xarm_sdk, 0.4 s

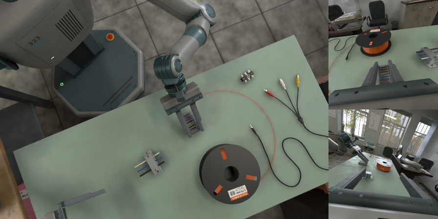R 605 -285 157, 45 88 -15, 89 -43 15, 128. L 627 91 47, 77 -26 -58, -32 -95 0, 37. Camera 563 3 953, -7 7 -99, 72 70 0
right.set_servo_cartesian([605.5, -284.7, 157.3, 136.1, -77.6, 107.5])
right.set_gripper_position(850)
left.set_servo_cartesian([626.8, 90.6, 46.7, 180.0, -54.7, -18.6])
left.set_gripper_position(244)

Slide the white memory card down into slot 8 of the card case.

right.set_servo_cartesian([605.2, -284.8, 157.4, 135.9, -77.5, 107.7])
left.set_servo_cartesian([624.2, 91.1, 71.3, 179.9, -54.7, -18.6])
left.set_gripper_position(400)
